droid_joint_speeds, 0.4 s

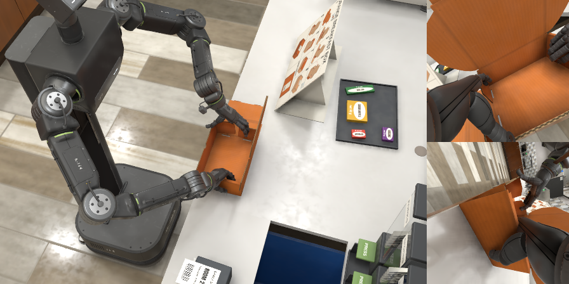R joints 54 44 -80 90 81 -30 -67, 550 -114 917, 50 3 -87, -5 100 0, 10, tips 12 29 104, 18 49 105, 4 54 104, -10 52 102, -23 49 92. L joints 47 40 -71 111 30 -70 81, 494 85 948, -8 -26 -96, -99 -10 11, 81, tips 16 32 88, 18 -110 90, 3 -110 91, -12 -111 88, -26 -105 70. Torso joints 841. Base. Camera 789 -848 2323, -20 53 -83, 95 30 -3

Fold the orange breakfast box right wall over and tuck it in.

[-0.03, -0.02, 0.00, -0.05, 0.03, 0.02, -0.06, 1.00, 0.000, 0.001, 0.000, 0.000, 0.000, 0.000, 0.000, 0.000, 0.000, 0.000, 0.000, 0.000, 0.000, 0.000, 0.000, 0.00, -0.01, 0.00, -0.01, 0.01, 0.00, -0.01, 0.00, -0.002, -0.003, 0.000, 0.000, 0.000, 0.000, 0.000, -0.003, 0.002, 0.000, 0.000, 0.000, 0.000, 0.000, 0.000, -0.001, 0.000, 0.000, 0.000]
